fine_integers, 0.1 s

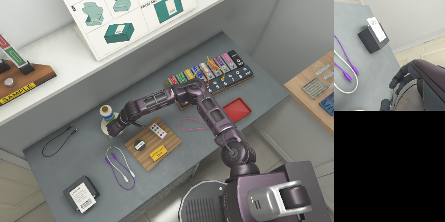R 530 -385 202, 18 -26 -95, 81 59 0, 12, tips 15 22 90, 14 57 91, 6 37 62, -8 34 55, -18 32 50. Base. Camera 316 24 1261, -2 -42 -91, -100 9 -2
52986,-38514,20193,12926,25336,-2193,1188,1451,2235,9021,1431,5678,9112,554,3688,6228,-831,3406,5548,-1822,3234,4974,0,0,0

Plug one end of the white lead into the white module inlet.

53502,-33175,18936,14370,27248,-487,1194,1402,2202,9004,1399,5706,9091,554,3674,6169,-838,3331,5490,-1784,3226,4890,-27,10,-4
